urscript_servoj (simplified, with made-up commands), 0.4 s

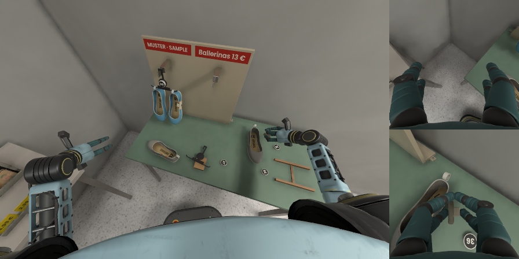R joints -11 36 21 87 68 -54 44, 484 -477 81, 68 20 -71, 28 -96 0, 0, tips 19 -5 131, 19 7 131, -19 18 131, -19 -18 131. L joints -20 16 20 136 13 -76 104, 431 389 202, 67 22 -71, 31 -95 0, 112, tips 19 66 131, 19 -66 131, -19 -66 131, -19 66 131. Torso joints 666. Base. Camera 124 -10 688, 58 -7 -81, -12 -99 0
right: servoj([-0.2006, 0.6283, 0.3677, 1.5115, 1.1862, -0.9362, 0.7664])
right: rq_move(255)
right: set_thumb([0.019, -0.005, 0.131])
right: set_index([0.019, 0.007, 0.131])
right: set_middle([-0.019, 0.018, 0.131])
right: set_ring([-0.019, -0.018, 0.131])
left: servoj([-0.3564, 0.2775, 0.3535, 2.3801, 0.2282, -1.3179, 1.8210])
left: rq_move(0)
left: set_thumb([0.019, 0.066, 0.131])
left: set_index([0.019, -0.066, 0.131])
left: set_middle([-0.019, -0.066, 0.131])
left: set_ring([-0.019, 0.066, 0.131])
set_torso([0.666])
set_base([0.000, 0.000, 0.0000])

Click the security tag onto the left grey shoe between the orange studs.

right: servoj([-0.3549, 0.6869, 0.4779, 1.9299, 1.1876, -1.1368, 0.9896])
right: set_thumb([0.019, -0.003, 0.130])
right: set_index([0.019, 0.004, 0.129])
right: set_middle([-0.019, 0.012, 0.129])
right: set_ring([-0.019, -0.013, 0.129])
left: servoj([-0.3553, 0.2779, 0.3532, 2.3791, 0.2284, -1.3183, 1.8210])
set_base([0.000, 0.000, -0.0001])
